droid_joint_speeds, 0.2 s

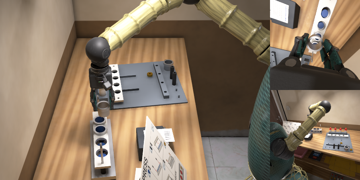R joints 119 11 68 88 -60 -78 130, 734 138 221, -1 0 -100, 88 47 -1, 49. Torso joints 588. Base. Camera 200 1129 1088, 31 -75 -59, -93 -37 -2

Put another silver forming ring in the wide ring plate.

[-0.16, -0.27, -0.06, -0.11, -0.08, 0.18, 0.14, 0.65, -0.004, 0.000, 0.000, 0.00]
